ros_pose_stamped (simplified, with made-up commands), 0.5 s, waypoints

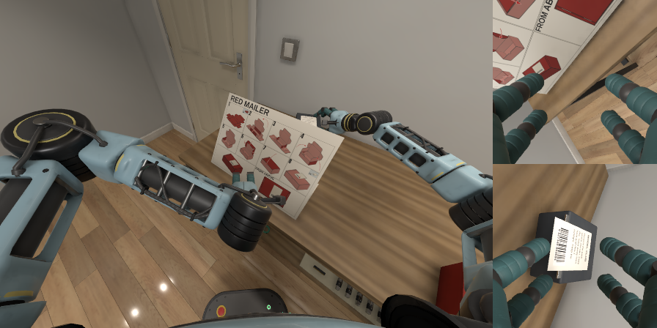R 700 -353 967, 81 25 -53, 56 -3 83, 40, tips 19 -28 131, 19 28 131, -19 29 131, -19 -29 131. L 390 -16 959, 69 -2 -72, -72 2 -69, 50, tips 19 33 131, 19 -34 132, -19 -33 132, -19 32 132. Base. Head -4 48. Camera 132 -7 1365, 66 -4 -75, -7 -100 0
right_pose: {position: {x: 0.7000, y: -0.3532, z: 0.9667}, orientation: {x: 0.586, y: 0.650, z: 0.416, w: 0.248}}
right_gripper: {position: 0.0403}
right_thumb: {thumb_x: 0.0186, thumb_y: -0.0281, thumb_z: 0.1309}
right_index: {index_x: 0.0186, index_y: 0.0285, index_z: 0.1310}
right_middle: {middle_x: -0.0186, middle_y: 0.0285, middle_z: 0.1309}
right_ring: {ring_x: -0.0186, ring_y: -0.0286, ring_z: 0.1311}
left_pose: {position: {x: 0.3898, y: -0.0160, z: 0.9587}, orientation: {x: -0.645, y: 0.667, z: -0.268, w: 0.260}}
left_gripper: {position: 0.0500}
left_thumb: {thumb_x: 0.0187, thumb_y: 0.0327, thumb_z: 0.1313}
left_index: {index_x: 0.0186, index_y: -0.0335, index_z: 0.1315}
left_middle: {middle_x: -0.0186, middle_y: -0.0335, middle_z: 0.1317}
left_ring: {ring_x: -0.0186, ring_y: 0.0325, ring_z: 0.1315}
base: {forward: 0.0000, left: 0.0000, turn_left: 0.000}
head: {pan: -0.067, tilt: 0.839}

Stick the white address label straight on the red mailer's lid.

right_pose: {position: {x: 0.7210, y: -0.3469, z: 0.9039}, orientation: {x: 0.573, y: 0.535, z: 0.459, w: 0.419}}
right_gripper: {position: 0.0102}
right_thumb: {thumb_x: 0.0186, thumb_y: -0.0211, thumb_z: 0.1308}
right_index: {index_x: 0.0186, index_y: 0.0183, index_z: 0.1302}
right_middle: {middle_x: -0.0186, middle_y: 0.0183, middle_z: 0.1301}
right_ring: {ring_x: -0.0186, ring_y: -0.0174, ring_z: 0.1303}
left_pose: {position: {x: 0.3898, y: -0.0161, z: 0.9586}, orientation: {x: -0.645, y: 0.667, z: -0.268, w: 0.260}}
left_gripper: {position: 0.0497}
left_index: {index_x: 0.0186, index_y: -0.0332, index_z: 0.1315}
left_middle: {middle_x: -0.0186, middle_y: -0.0331, middle_z: 0.1317}
left_ring: {ring_x: -0.0186, ring_y: 0.0327, ring_z: 0.1316}
base: {forward: 0.0000, left: 0.0001, turn_left: 0.000}
